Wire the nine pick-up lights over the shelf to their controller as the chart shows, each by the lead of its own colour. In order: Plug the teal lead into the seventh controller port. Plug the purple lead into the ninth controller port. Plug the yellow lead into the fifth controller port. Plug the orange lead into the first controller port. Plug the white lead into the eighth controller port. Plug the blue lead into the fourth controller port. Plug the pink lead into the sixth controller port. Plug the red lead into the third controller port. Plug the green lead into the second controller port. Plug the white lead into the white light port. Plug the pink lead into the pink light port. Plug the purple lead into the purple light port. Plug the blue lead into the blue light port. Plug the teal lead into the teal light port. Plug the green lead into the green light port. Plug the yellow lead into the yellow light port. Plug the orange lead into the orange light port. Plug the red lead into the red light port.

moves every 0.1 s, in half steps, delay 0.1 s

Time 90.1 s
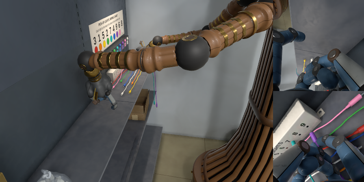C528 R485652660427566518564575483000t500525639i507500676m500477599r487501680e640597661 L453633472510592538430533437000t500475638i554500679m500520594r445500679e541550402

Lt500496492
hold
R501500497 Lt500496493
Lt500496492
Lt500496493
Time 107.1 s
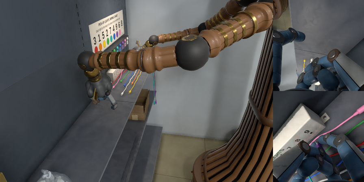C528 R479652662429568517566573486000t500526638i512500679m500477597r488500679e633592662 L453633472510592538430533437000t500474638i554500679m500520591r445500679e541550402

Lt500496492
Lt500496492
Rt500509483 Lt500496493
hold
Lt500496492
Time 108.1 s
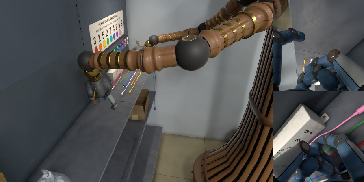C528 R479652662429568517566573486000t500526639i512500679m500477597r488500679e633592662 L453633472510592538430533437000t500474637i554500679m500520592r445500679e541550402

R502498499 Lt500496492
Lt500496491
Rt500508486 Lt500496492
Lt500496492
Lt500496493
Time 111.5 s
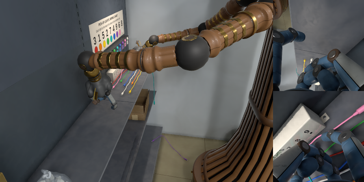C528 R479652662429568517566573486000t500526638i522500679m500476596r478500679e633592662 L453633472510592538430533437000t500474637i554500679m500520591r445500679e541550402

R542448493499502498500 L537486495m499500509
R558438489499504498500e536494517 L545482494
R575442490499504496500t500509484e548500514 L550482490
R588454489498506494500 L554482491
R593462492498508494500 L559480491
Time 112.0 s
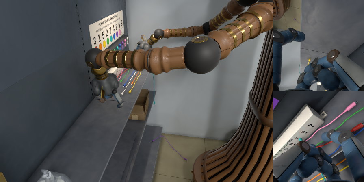C528 R492639659430569519567572484000t500526637i522500679m500476596r478500679e644591666 L462630470509592538430533436000t500473637i554500679m500521592r445500679e547549393

R595466491497508492500 L560480491e531490463
R598474490498510490500 L562480490m500500509e530490466
R600482489500512489500 L562478490e531492467
R598500490502514487500 L562480490e534492466
R597520490503518484500 L562480490e533494469
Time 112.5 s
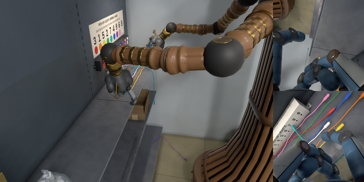C528 R518631656436573524570568477000t500526638i522500679m500476596r478500679e663592667 L479624467509592538430533436000t500473637i554500679m500521592r445500679e558547380

R588542491506520483500 L560480491e534494471
R579560495510522479500 L560480491e533494473
R569574496511522477500t500508485m500500509 L560480491e535492472
R561582497511522479500 L562480490e538492471
R553588500512520481500 L562478490e537492474
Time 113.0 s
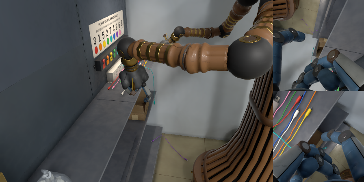C528 R542644655454580539574559468000t500526638i522500679m500477596r478500679e672598663 L496619464509592538430533436000t500473637i554500679m500521592r445500679e569544370

R548592504511516483500t500508484 L562478490e536492476
R541594508508510486500 L559480491e533492479
R535596515505506490500 L555482493e533490479
R528596518502502493500 L549484493e528492483
R520596518 L540486494e523496487
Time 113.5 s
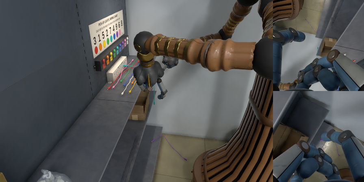C528 R554670657470581550578551463000t500526638i522500679m500476595r478500679e673604657 L512614461509592538430533436000t500473637i554500679m500521592r445500679e581541362

R516598520499498498500 L531490497e514496493
R515598522500494500500 L525492497
R515598522500494500500e504510488 L516494498
R516596522500494500500e500516483 L508496499
R516596520500494500500e496516482
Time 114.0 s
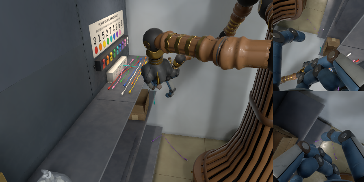C528 R558697663471581550580550466000t500526638i522500679m500476596r478500679e674607653 L519611460509592538430533436000t500473637i554500679m500521592r445500679e586540359

R515596522498494501500e489516483
R515596522498494501500e487518481
R515598522500494500500e482522479
R514592520500494500500e478522476
R513580517
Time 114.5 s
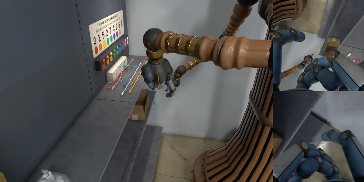C528 R562725669469582549582549470000t500526638i522500679m500476595r478500679e671613648 L519611460510592538430533437000t500473637i554500679m500521592r445500679e586540359

R512564515499496503500
R508548510
R507528506
R503510501
hold
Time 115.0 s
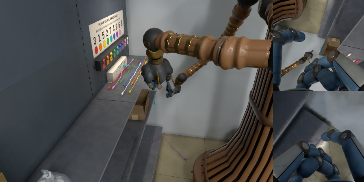C528 R564742672467581548582550472000t500526638i522500679m500476596r478500679e667617643 L519611460510592538430533437000t500473637i554500679m500521592r445500679e586540359

hold
hold
hold
R500500500
hold
R500500500
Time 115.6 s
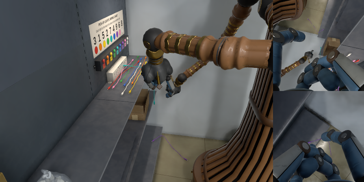C528 R564742672467581548582550472000t500526637i522500679m500476596r478500679e666617643 L519611460510592538430533437000t500473637i554500679m500521592r445500679e586540359

hold
hold
hold
R503502501 L503502501
R503508501e497510499 L503508501e496510501
R500516500e497520499 L503516501e496520501
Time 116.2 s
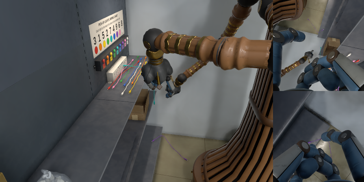C528 R564742672467581548582550472000t500526638i522500679m500476595r478500679e666617643 L519612460510592538430533437000t500473637i554500679m500521592r445500679e586540359

R500526500e498528501 L503524501e498528501
R503534501e498536501 L503532501e498536501
R503542501e497542499 L503542501e498542501
R503548501e492544496 L503548501e496548501
R502548499e492544495 L502548499e499548503
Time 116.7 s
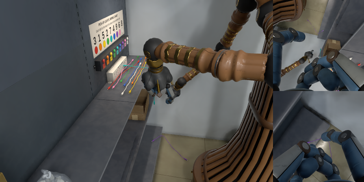C528 R564752672467581548582550472000t500526638i522500679m500476596r478500679e666626642 L519622460510592538430533437000t500473637i554500679m500521592r445500679e586549359

R500542500e495542498 L504542499e498542501
R500540500e496542499 L504540501e498542501
R503540501e497542499 L503540501e496544501
R503540501e497542499 L503540501e496542501
R502538499e498540501 L503538501e496540501
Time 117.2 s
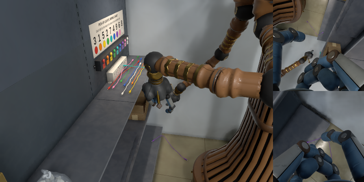C528 R564765673467581548582550472000t500526637i522500679m500476595r478500679e665637642 L519634459510592538430533437000t500473637i554500679m500521592r445500679e587561359

R502538499e496540499 L503538501e496540501
R501538502e496540499 L503536501e496540501
R500540500e496542499 L503538501e496542501
R502538499e498542501 L503538501e496540501
R502540499e497542499 L503540501e496540501
